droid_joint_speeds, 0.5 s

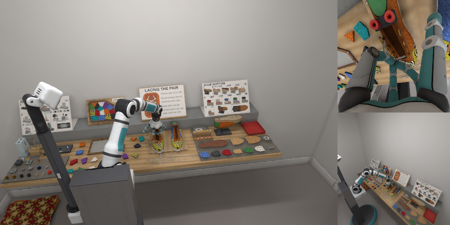R joints 31 33 92 12 52 129, 592 -264 134, 13 12 -98, -96 -22 -16, 2, tips 0 -10 133, 100 -32 140, 7 8 133, -4 3 134, -89 -29 145. Torso joints 693. Base. Camera -833 -279 1203, 85 -6 -53, -10 -99 -5

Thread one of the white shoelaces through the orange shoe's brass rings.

[0.06, 0.03, 0.08, 0.00, 0.03, -0.40, 1.00, 0.000, 0.000, 0.000, 0.000, 0.000, 0.000, 0.000, 0.000, 0.000, 0.000, 0.000, 0.000, 0.000, 0.000, 0.000, 0.000, 0.000, 0.000, 0.000]
